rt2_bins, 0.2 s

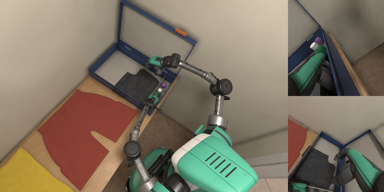R 589 -291 337, 1 0 -100, 100 2 1, 53, tips 15 13 125, 23 81 125, 6 81 126, -10 40 66, -21 40 59. L 470 -260 24, 1 0 -100, -18 98 -1, 49, tips 15 -15 124, 24 -78 125, 6 -79 126, -10 -39 64, -21 -39 59. Base. Camera 274 291 1265, 21 -40 -89, -71 -69 14

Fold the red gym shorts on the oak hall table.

0 128 128 128 128 128 128 114 128 128 128 128 128 128 128 128 128 128 128 128 128 128 128 128 128 129 128 128 128 126 128 128 128 128 128 128 128 128 128 128 127 129 128 128 128 128 128 128
